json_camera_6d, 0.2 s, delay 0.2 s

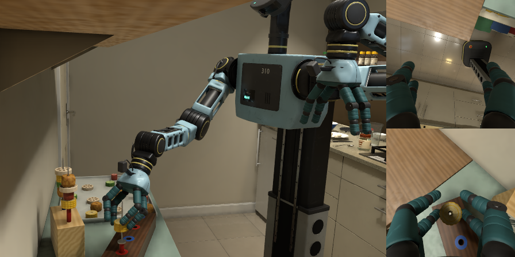R -186 230 960, -30 85 -43, -91 -12 40, 30, tips 19 -23 131, 19 23 131, -19 24 131, -19 -24 131. L 299 -12 810, -4 98 18, -50 -18 85, 112, tips 19 66 131, 19 -66 131, -19 -66 131, -19 66 131. Base. Camera 548, 4 -98 -18
{"right": {"position": [-0.186, 0.230, 0.960], "rotation": [-0.293, -0.516, -0.805, -0.907, -0.117, 0.405], "gripper": 0.030, "thumb": [0.019, -0.023, 0.131], "index": [0.019, 0.023, 0.131], "middle": [-0.019, 0.024, 0.131], "ring": [-0.019, -0.024, 0.131]}, "left": {"position": [0.299, -0.012, 0.810], "rotation": [-0.863, 0.055, -0.501, -0.502, -0.180, 0.846], "gripper": 0.112, "thumb": [0.019, 0.066, 0.131], "index": [0.019, -0.066, 0.131], "middle": [-0.019, -0.066, 0.131], "ring": [-0.019, 0.066, 0.131]}, "base": [0.000, 0.000, 0.000]}

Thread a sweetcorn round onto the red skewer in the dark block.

{"right": {"position": [-0.187, 0.262, 0.966], "rotation": [-0.292, -0.517, -0.805, -0.907, -0.118, 0.405], "gripper": 0.030, "thumb": [0.019, -0.023, 0.131], "index": [0.019, 0.023, 0.131], "middle": [-0.019, 0.010, 0.127], "ring": [-0.019, -0.010, 0.127]}, "left": {"position": [0.299, -0.012, 0.810], "rotation": [-0.863, 0.054, -0.501, -0.503, -0.179, 0.846], "gripper": 0.112, "thumb": [0.019, 0.066, 0.131], "index": [0.019, -0.066, 0.131], "middle": [-0.019, -0.066, 0.131], "ring": [-0.019, 0.066, 0.131]}, "base": [0.000, 0.000, 0.000]}
